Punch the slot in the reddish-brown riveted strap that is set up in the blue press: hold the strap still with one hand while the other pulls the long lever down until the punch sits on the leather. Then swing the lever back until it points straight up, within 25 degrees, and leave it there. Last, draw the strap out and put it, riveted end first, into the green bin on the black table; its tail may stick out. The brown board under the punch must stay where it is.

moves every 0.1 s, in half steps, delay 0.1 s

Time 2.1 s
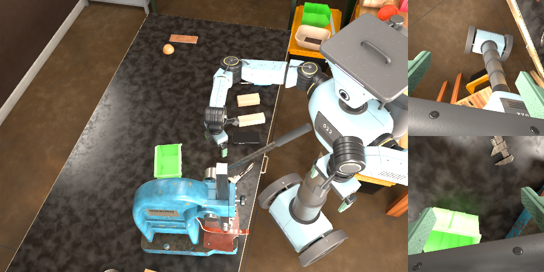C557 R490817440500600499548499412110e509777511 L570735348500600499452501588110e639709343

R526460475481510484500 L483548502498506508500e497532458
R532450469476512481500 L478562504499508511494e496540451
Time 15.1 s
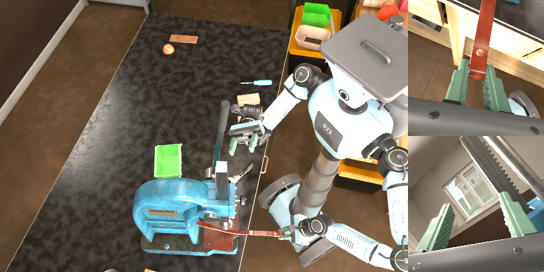C557 R512744388475468409411544509059e539832461 L552862354438578506510500600019e638786308

R518600482499494463500 L542470484498506490500
R516598481498496465500 L539466482499506488500
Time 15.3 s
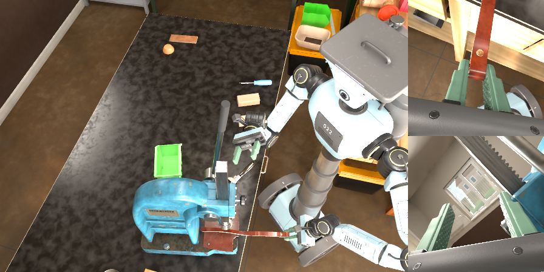C557 R514755386473470408417555507059e548839461 L557860352440580506512501599019e644783308

R516598481498496465500 L538464479497506487500
R516598481498494465500 L533462479496506487500
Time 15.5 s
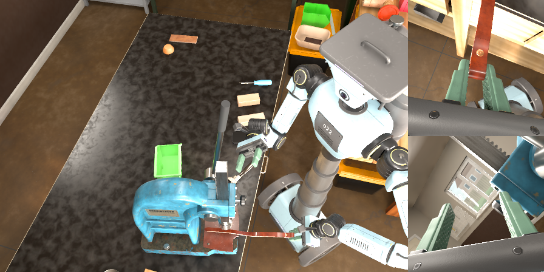C557 R516765384471474408425566505059e558844462 L561856350444582507514501599019e649780308

R514598482498494465500 L529460479497508485500
R513598484498496465500 L527460478497508485500
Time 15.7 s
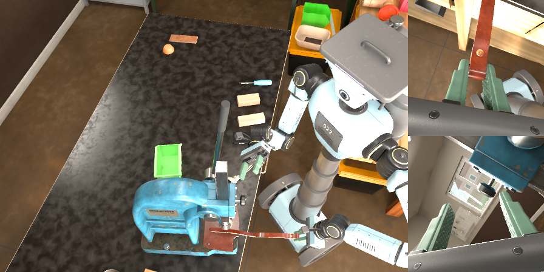C557 R518776382469477408435576503059e568848464 L565852348448585507517502599019e653777308

R514600482498496465500 L528458476498508486500
R515596480498494465500 L530458477498508486500
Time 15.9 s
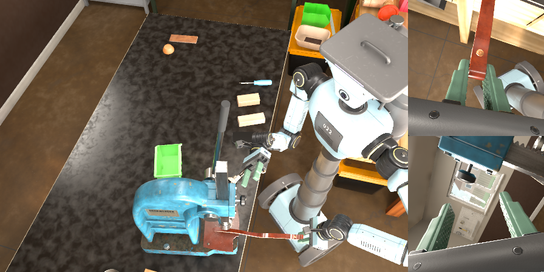C557 R519787380468480407445584501059e576851466 L568847345454588508520502598019e657774308

R514598482498494465500e548510525 L530458477497508485500
R513598484498496465500e544508525 L527458478497508485500
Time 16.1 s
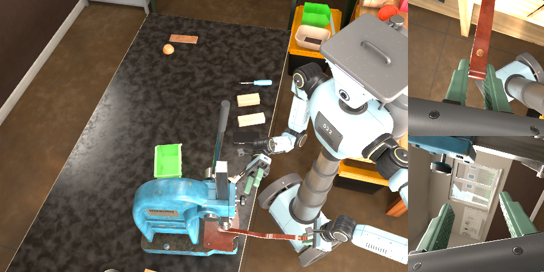C557 R520798378467483407457590499059e583852468 L572842343459591509523501597019e661773309

R513598484498496465500 L524460479496508487500
R512580486498496470500 L519470485498506490500
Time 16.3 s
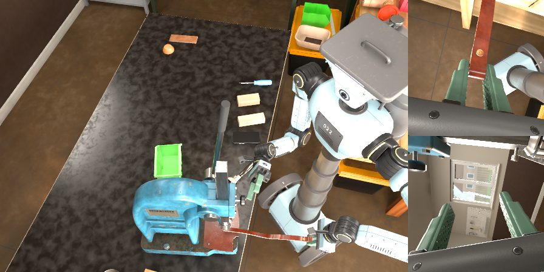C557 R522808376467487407469595497059e588853471 L575838341464593509526501597019e664772310

R509564487498496477500 L512482490499502493500e505484503
R505556489498498481500 L507488495500502496500e496470503
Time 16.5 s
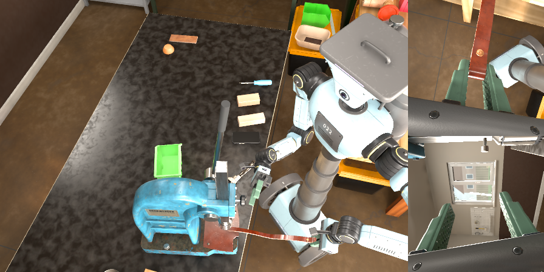C557 R523817374467490406481598496059e591854473 L577834339468594509528500596019e666772310

R507564490498496477500 L505490496499502497500e494464504
R512580486499496470500
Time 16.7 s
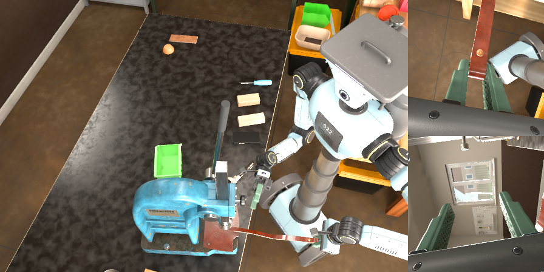C557 R524824373467491406488599495059e592854474 L578833338470595509529500596019e665769310

R515594483499496468500
R516596481497496467500
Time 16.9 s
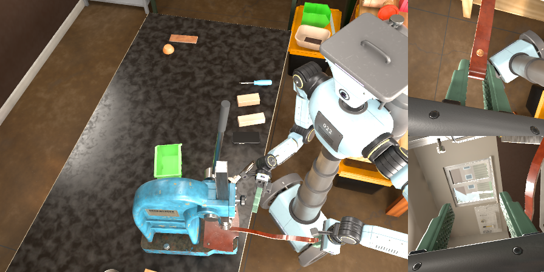C557 R525832372468494405499600494059e594854475 L579832338470595509529500596019e665766311

R512588486498496470500
R507568490498496474500
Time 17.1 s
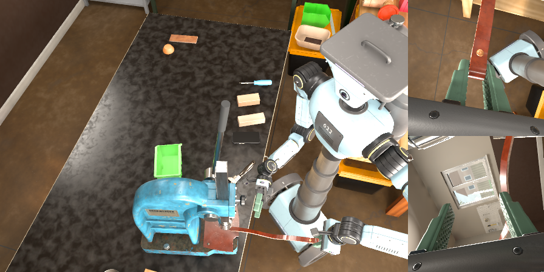C557 R527843370469497405512599493059e594854476 L579832338470595509529500596019e665766311

R505542494499496484500
R504518497501498494500
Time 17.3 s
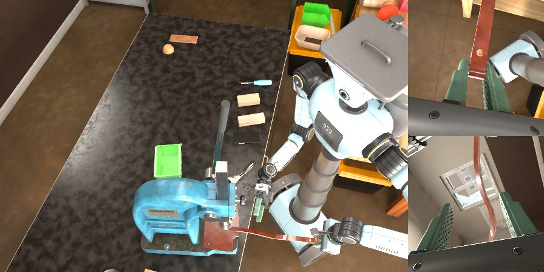C557 R527850368470499404522597492059e593854477 L579832338471595509529500596019e665766311

R501504498
hold
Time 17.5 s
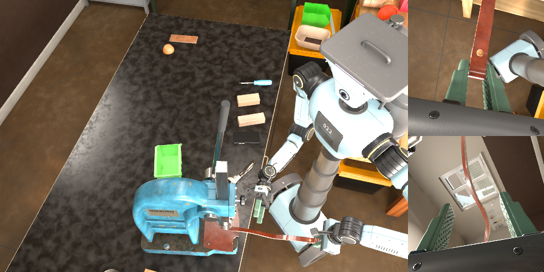C557 R528853368471500404525597493059e593854477 L579832338471595509529500596019e665766311

hold
R491496473500500500497
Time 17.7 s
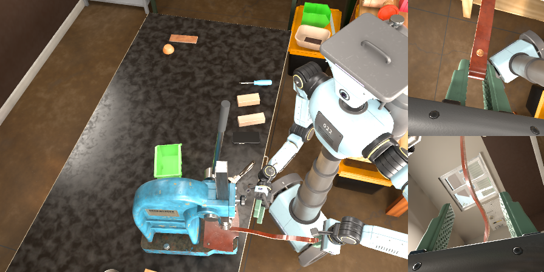C557 R528853368471500404525597493059e593854477 L579832338470595509529500596019e665766311

R482494443500500500489e465494459
R480494429e448492457
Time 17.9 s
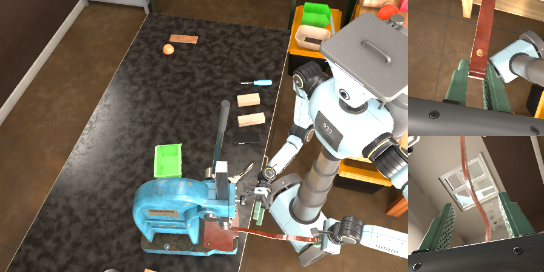C557 R527852364471500404525597493050e592854475 L579832338470595509529500596019e665766311

R481496432500500500492e440488464
R483498446e449486467
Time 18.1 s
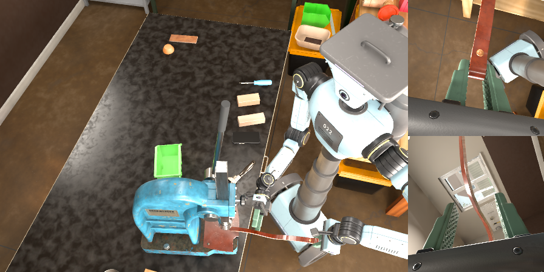C557 R524852356471500404525597493042e586853471 L579832338471595509529500596019e665767311

R484500460e465486471
R494500477e484492483
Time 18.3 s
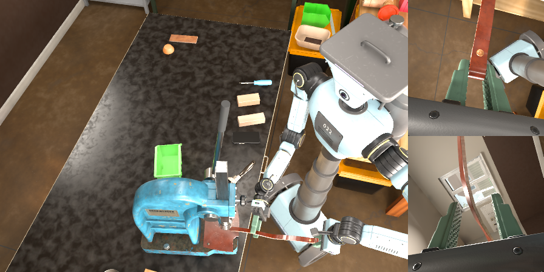C557 R522852351471500404525597492040e580851467 L579832338470595509529500596019e665767311

R499500493
hold
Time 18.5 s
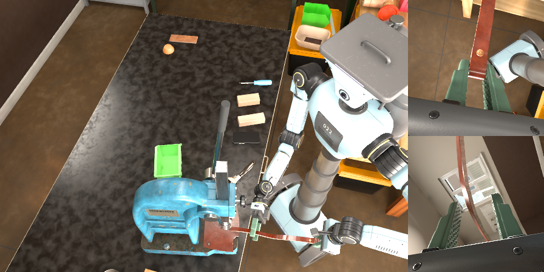C557 R522851348471500404525597493040e578850465 L579832338470595509529500596019e665767311

R499500502500500500460
hold
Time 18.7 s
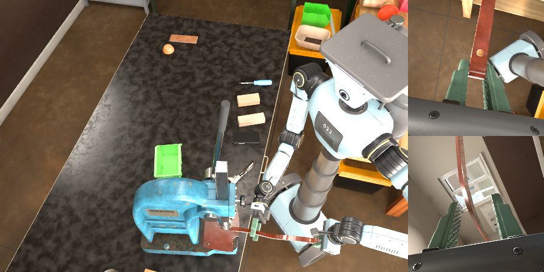C557 R522851349471500404525597493040e578850465 L579832338470595509529500596019e665767311

hold
hold
hold
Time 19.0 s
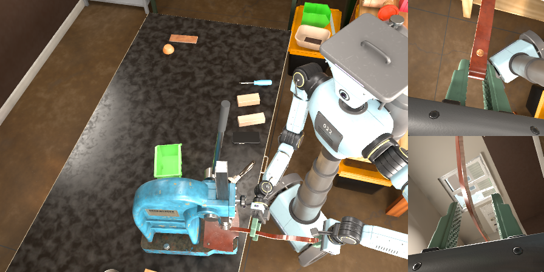C557 R522852349471500404525597493040e578850465 L579832338471595509529500596019e665767311

hold
hold
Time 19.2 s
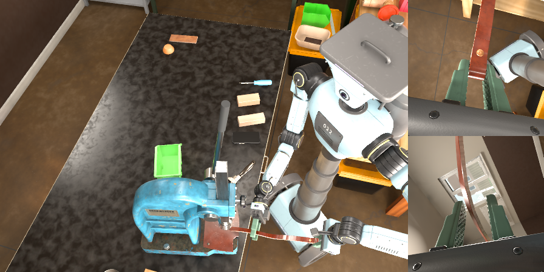C557 R522852349471500404525597493028e578850465 L579832338470595509529500596019e665767311

hold
hold
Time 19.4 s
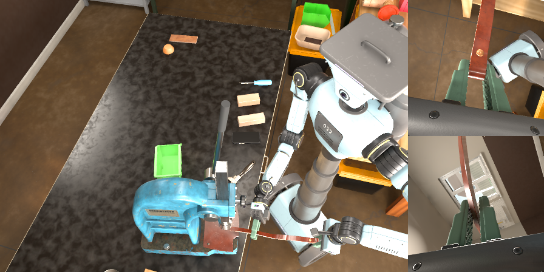C557 R522851349471500404525597492011e577850465 L579832338471595509529500596019e665767311

L500500500497500501500
hold
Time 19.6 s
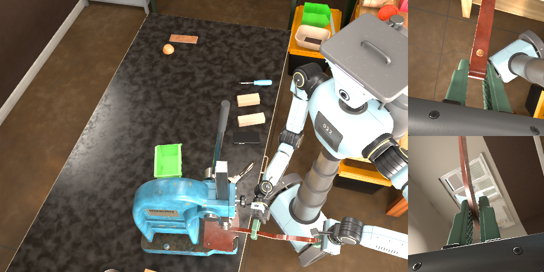C557 R522851349471500404525597492010e577850465 L579832338471595509529499596019e665767311

hold
hold
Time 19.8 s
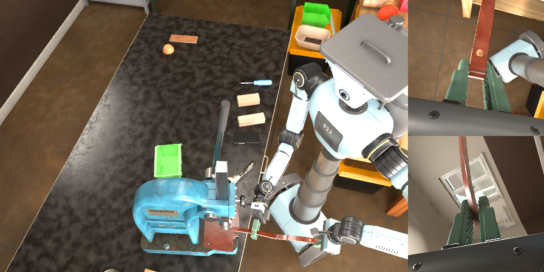C557 R522851349471499404525597492010e577850465 L579832338471595509529500596019e665767311

hold
hold
R500504500
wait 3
